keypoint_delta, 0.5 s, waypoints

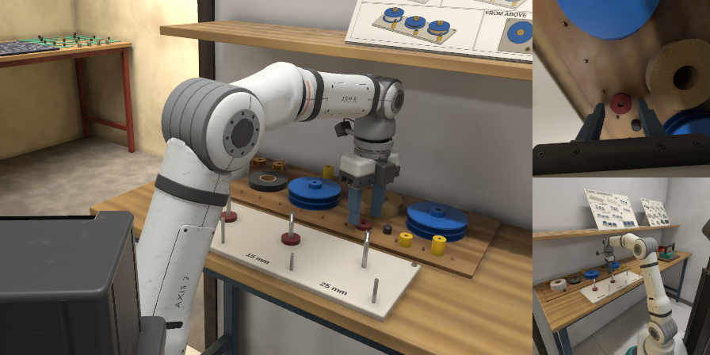R 199 410 826, 0 100 0, 82 0 57, 47. Base. Camera 438, 1 38 92, 100 -3 0

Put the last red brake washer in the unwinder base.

R499513500 B500500500
